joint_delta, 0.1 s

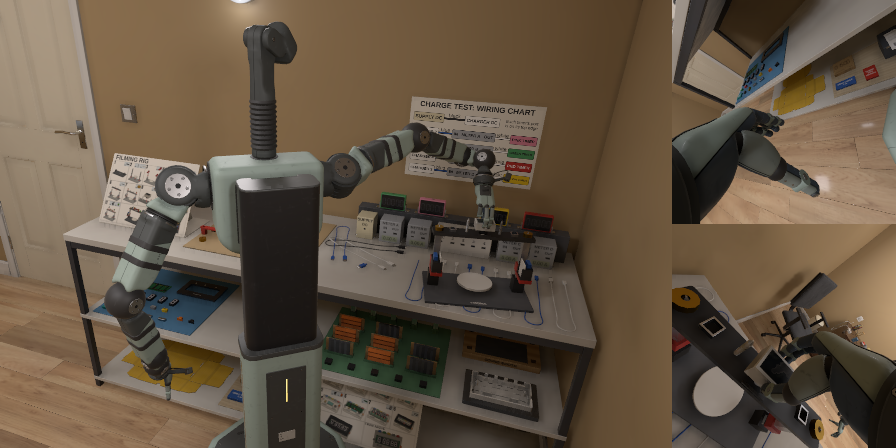R joints 136 62 -57 49 66 -75 67, 50 -707 1030, 1 -3 -100, -90 44 -2, 37, tips 13 15 105, 19 64 106, 5 64 105, -8 37 46. L joints 155 146 -44 64 -26 -1 -131, 167 303 528, 1 -2 -100, -100 0 -1, 81, tips 13 10 103, 18 -89 104, 3 -90 105, -11 -90 102. Torso joints 783. Base. Camera -1104 223 1620, 86 -32 -40, -33 -94 3

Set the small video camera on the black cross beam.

R489502513502497509507485t502519496i499490498m500491498r500500500 Lt500500500 B500500500
